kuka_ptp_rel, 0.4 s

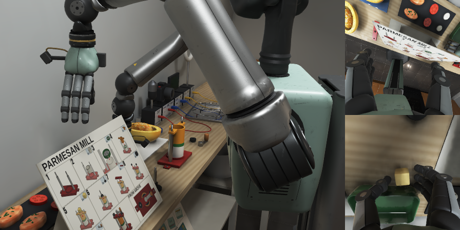R joints -47 122 14 106 -47 12 46, 455 -453 32, 1 4 -100, 15 99 4, 51, tips 0 -35 144, 23 34 147, 0 34 147, -23 33 146. L joints 149 -5 -123 85 -56 62 -88, 482 -63 376, 0 0 -100, 0 -100 0, 126, tips 0 76 145, 23 -74 147, 0 -74 147, -23 -74 147. Torso joints 753. Base. Camera 213 964 697, 5 -95 -30, -100 -7 5

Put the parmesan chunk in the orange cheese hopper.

R: PTP_REL {A1 0.06, A2 0.17, A3 0.01, A4 -0.08, A5 0.00, A6 0.27, A7 -0.43}
R: GRIP(35.3)
R: SET_thumb({thumb_x 0.0, thumb_y 5.4, thumb_z -0.4})
R: SET_index({index_x 0.0, index_y -5.1, index_z -0.4})
R: SET_middle({middle_x 0.0, middle_y -4.6, middle_z -0.4})
R: SET_ring({ring_x 0.0, ring_y -5.5, ring_z -0.5})
